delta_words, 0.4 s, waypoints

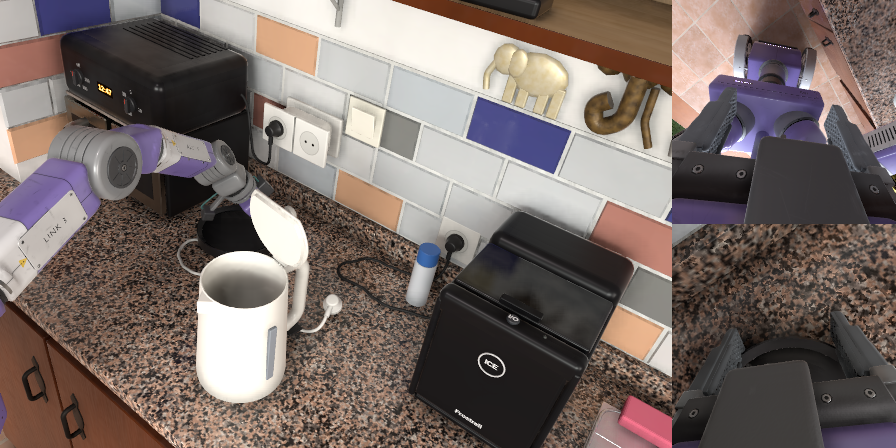R -42 731 1009, 56 76 32, 50 0 -87, 92. L -576 374 640, 0 100 0, 99 0 14, 94. Camera 756, 7 58 81, 99 -12 0

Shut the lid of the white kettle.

R left 42 down 1 near 24 tipaway 0 close 1 L right 0
